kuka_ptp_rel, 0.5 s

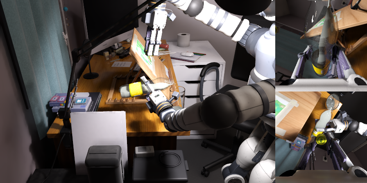R joints 129 20 96 74 104 103 -151, 458 -83 326, 17 5 -98, -47 88 -4, 30. L joints 98 21 54 91 -84 51 99, 479 -97 167, 42 -88 22, -19 -32 -93, 54. Torso joints 426. Camera 465 815 608, 5 -89 -46, -100 -3 -5

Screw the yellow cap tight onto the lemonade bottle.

R: GRIP(20.0)
L: PTP_REL {A1 1.65, A2 2.51, A3 1.70, A4 5.90, A5 9.18, A6 -9.08, A7 6.41}
L: GRIP(48.4)
